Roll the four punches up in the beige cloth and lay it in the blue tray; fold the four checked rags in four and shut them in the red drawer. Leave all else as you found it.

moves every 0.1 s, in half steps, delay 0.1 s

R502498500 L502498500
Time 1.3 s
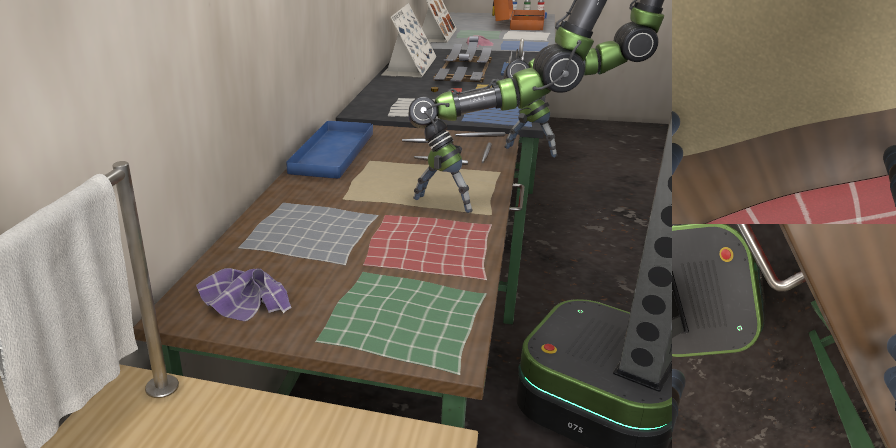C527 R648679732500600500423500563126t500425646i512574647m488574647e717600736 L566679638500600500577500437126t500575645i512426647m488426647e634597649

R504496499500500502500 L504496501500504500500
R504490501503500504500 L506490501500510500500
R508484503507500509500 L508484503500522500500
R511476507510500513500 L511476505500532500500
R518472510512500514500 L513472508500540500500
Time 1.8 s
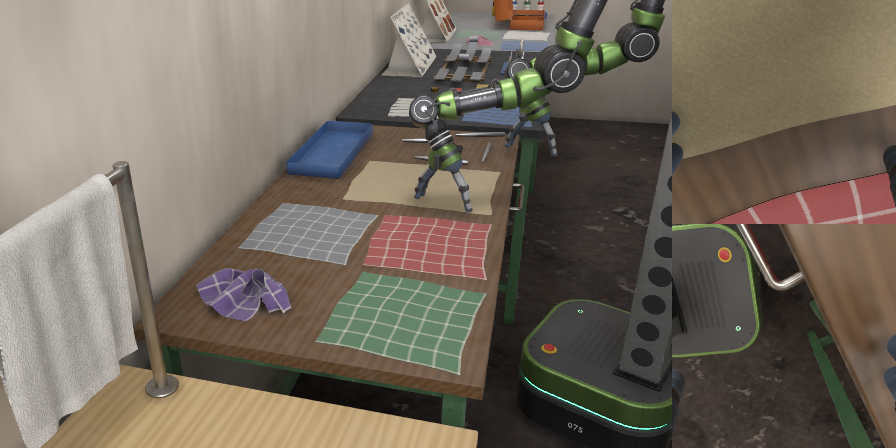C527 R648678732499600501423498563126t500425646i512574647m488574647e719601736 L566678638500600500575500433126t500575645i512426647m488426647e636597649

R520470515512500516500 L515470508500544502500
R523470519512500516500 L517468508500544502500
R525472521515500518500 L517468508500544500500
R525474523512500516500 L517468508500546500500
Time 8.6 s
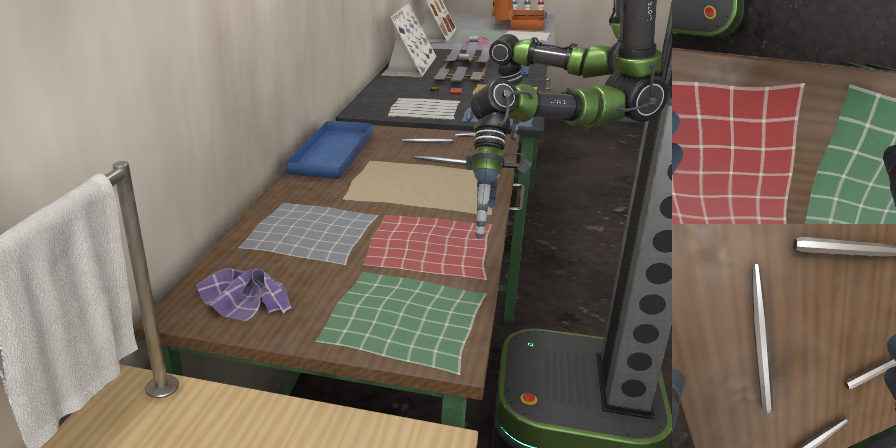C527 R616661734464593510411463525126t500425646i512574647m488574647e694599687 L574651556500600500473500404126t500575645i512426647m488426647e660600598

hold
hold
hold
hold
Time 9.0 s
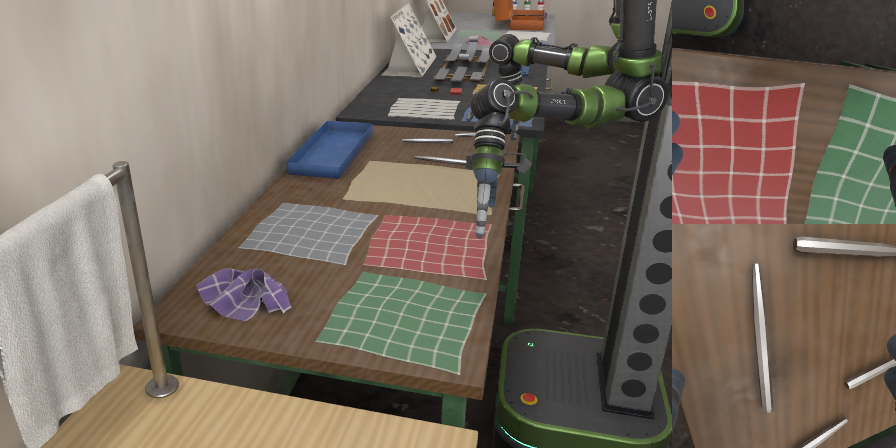C527 R616661734464593510411463525126t500425646i512574647m488574647e693599687 L574651556500600500473500404126t500575645i512426647m488426647e660600598

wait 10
R501506502499500498500t500505500i500495500m500495500
R501512504499502496500t500512500i500488500m500488500
R500524508498502492500
R501532510497504488500t500511499i500489499m500489499
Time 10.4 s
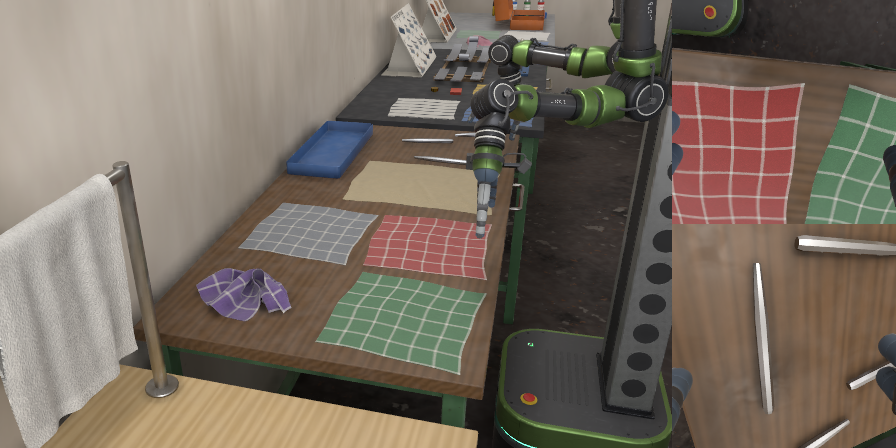C527 R616662734465593510410464526116t500433646i512566647m488566647e693599687 L574651556500600500473500404126t500575645i512426647m488426647e660600598

R499538513496504487500t500511499i500489499m500489499
R500540515494504485500t500511500i500489500m500489500
R500540515494504485500t500512500i500488500m500488500
R500540515494504485500t500513498i500487497m500487497
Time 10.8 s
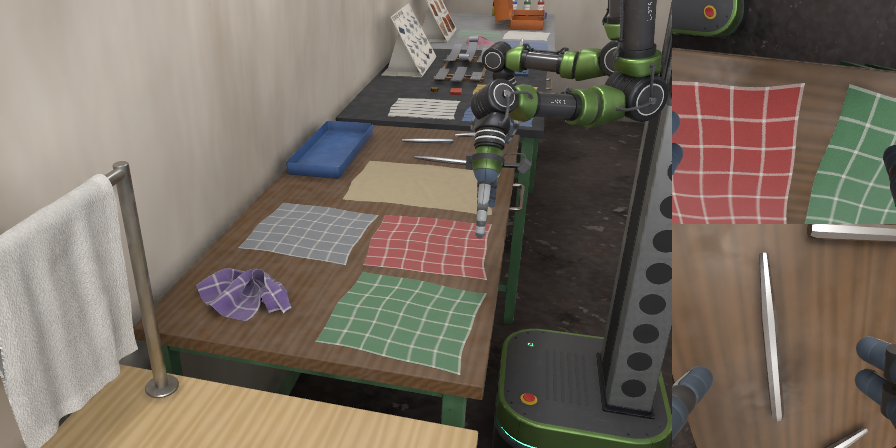C527 R616668736472596508409470528090t500446645i512553646m488553646e689600690 L573651556500600500473500404126t500575645i512426647m488426647e660600598

R502540514496504485500t500512494i500488494m500488494
R502540514496504485500t500513488i500487487m500487487
R501534512496504487500t500513486i500488487m500488487
R501528510497504490500t500511489i500489490m500489490
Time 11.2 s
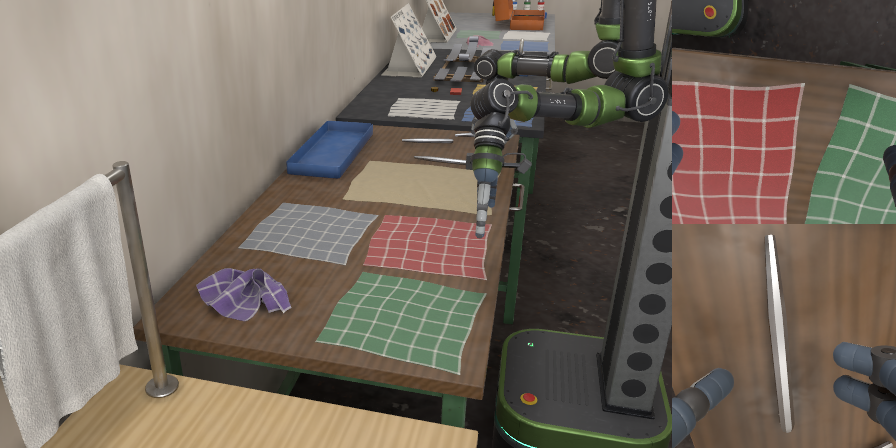C527 R616674738480598506407479531057t500462638i512536638m488536638e683601693 L573651556500600500473500404126t500575645i512426647m488426647e660600598

R500518506498502494500t500511494i500490495m500490495
Rt500510498i500491498m500491498
Rt500505500i500494500m500494500
Ri500498500m500498500
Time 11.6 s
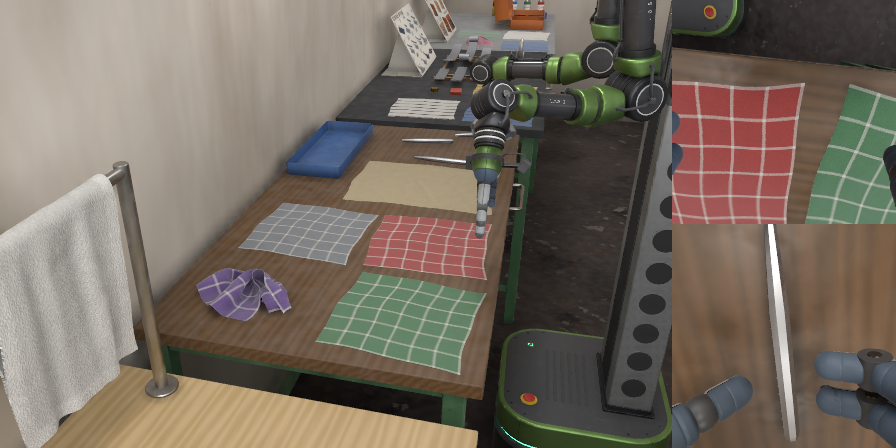C527 R616677739483598505407482532033t500475630i512524631m488524631e680601695 L573651556500600500473500404126t500575645i512426647m488426647e660600598

Rt500504498i500497499m500497499
Rt500502500i500498500m500498500
Rt500504498i500497499m500497499
R500504500499500498500t500507497i500494498m500494498
R501508502t500500501i500500501m500500501
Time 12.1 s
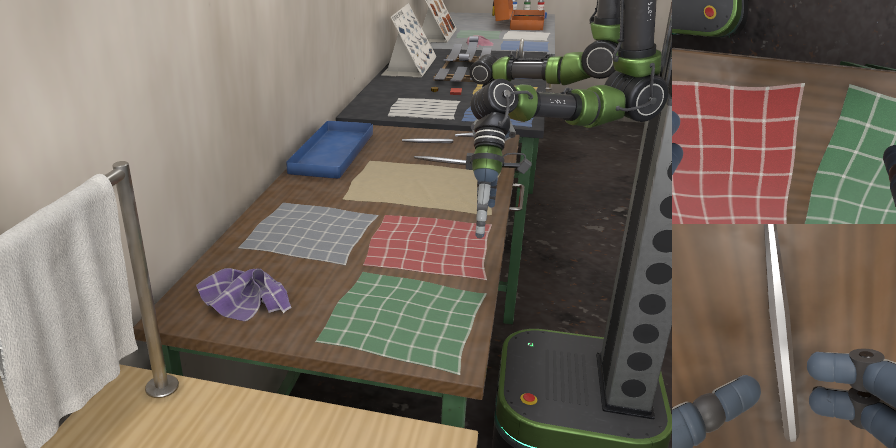C527 R616677739483598505407482532026t500478629i512521630m488521630e680602695 L573651556500600500473500404126t500575645i512426647m488426647e660600598

R499516502498500494500i500501501m500501501
R497522503498500494500
R495526504498500492500
R497528503498500492500t500499500
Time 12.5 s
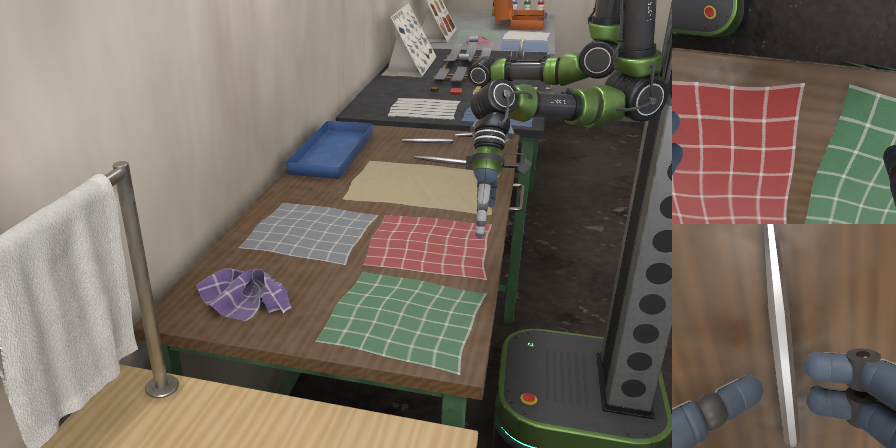C527 R616679739485599504407485532025t500479630i512520631m488520631e678602697 L573651556500600500473500404126t500575645i512426647m488426647e660600598

R497524505498502492500
R499520502
R499512502
R500506500499500498500
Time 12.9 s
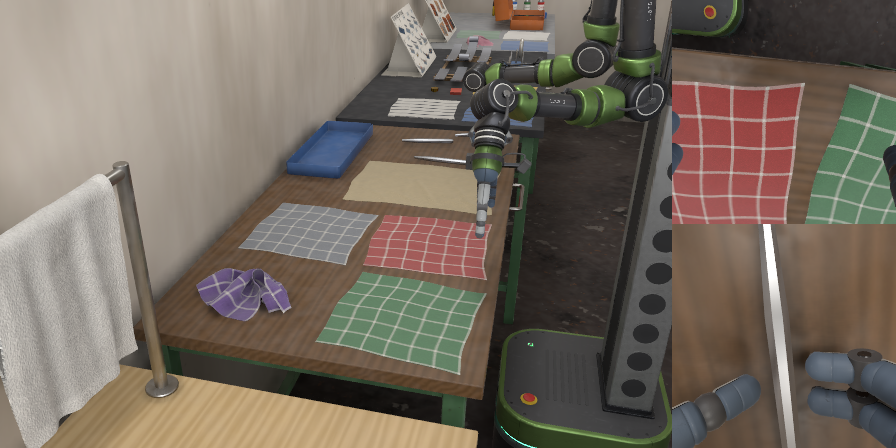C527 R615683740489599503406489533026t500478630i512521631m488521631e674602699 L573651556500600500473500404126t500575645i512426647m488426647e660600598

hold
R502500499
hold
hold
R502502499
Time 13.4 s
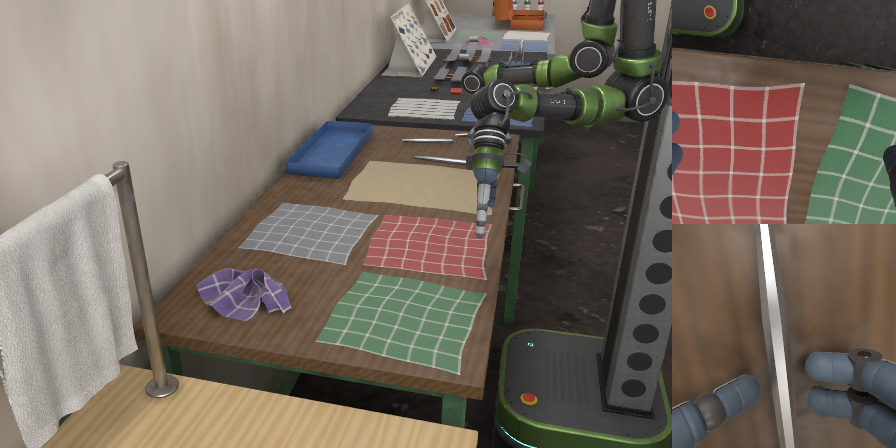C527 R615684740490599503406490533026t500478630i512521631m488521631e673602700 L573651556500600500473500404126t500575645i512426647m488426647e660600598

R502504499
R502504499
hold
hold
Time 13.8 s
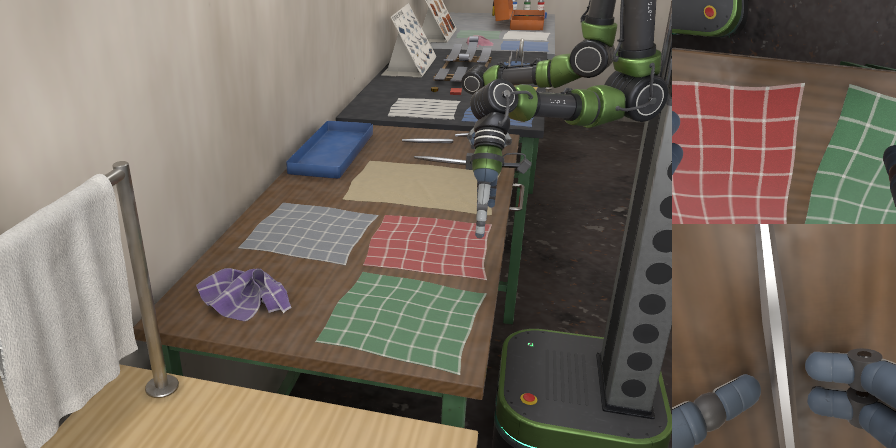C527 R615685740490599503406490533026t500478630i512521631m488521631e673602700 L573651556500600500473500404126t500575645i512426647m488426647e660600598

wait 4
R504498499
hold
hold
hold
R502500499
hold
hold
R502502499
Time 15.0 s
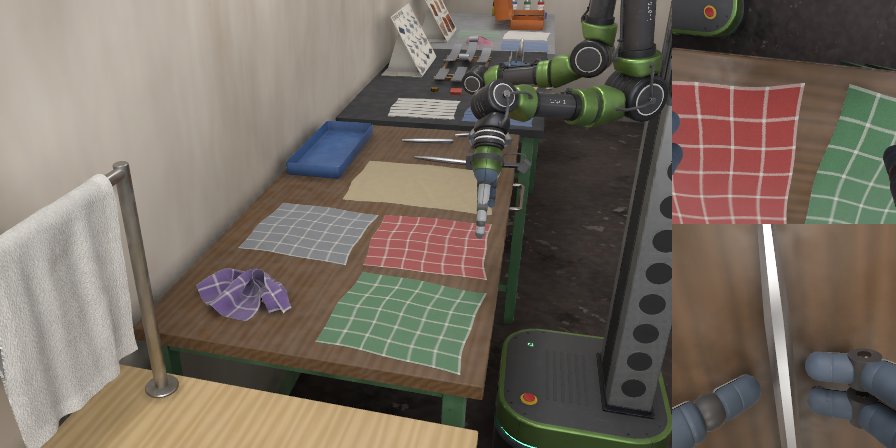C527 R615685740490599503406490533026t500478630i512521631m488521631e673602700 L573651556500600500473500404126t500575645i512426647m488426647e660600598

R502504499
hold
hold
hold
hold
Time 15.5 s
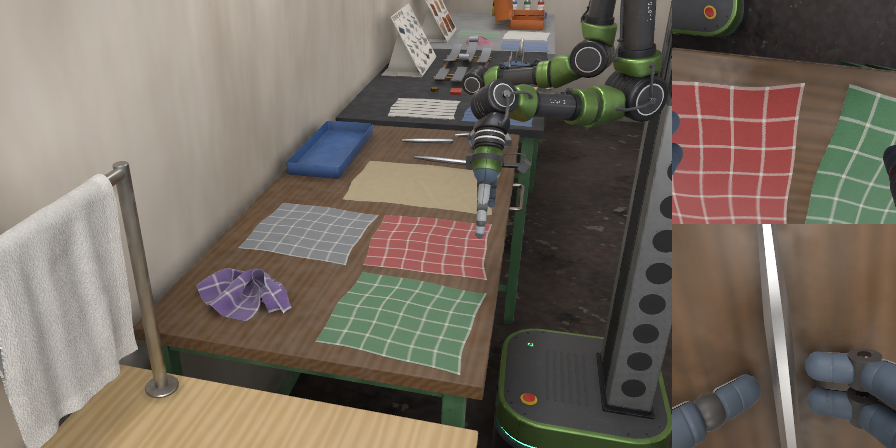C527 R615685740490599503406490533026t500478630i512521631m488521631e673602700 L573651556500600500473500404126t500575645i512426647m488426647e660600598

R502502499
R502506499
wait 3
Rt500503501i500496500m500496500
R500500500t500504501i500495500m500495500
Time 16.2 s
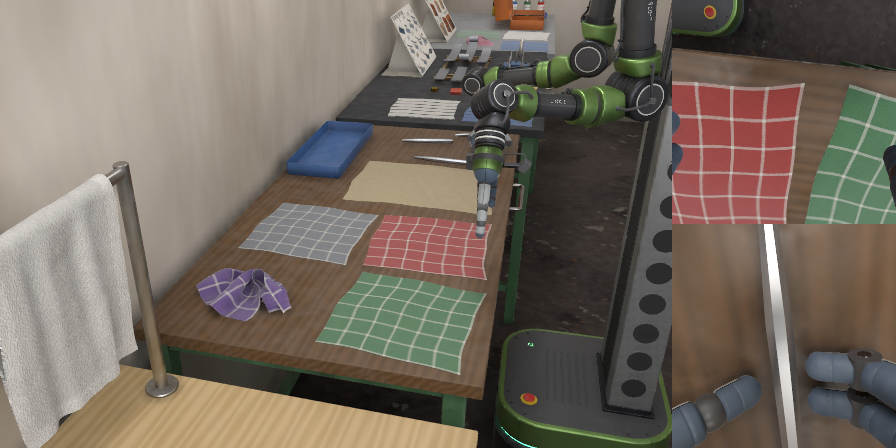C527 R615686740490599503406490533025t500478629i512521631m488521631e673602700 L574651556500600500473500404126t500575645i512426647m488426647e660600598

Ri500495500m500495500
Rt500504501i500495500m500495500
Rt500505500i500495500m500495500
Rt500505500i500495500m500495500
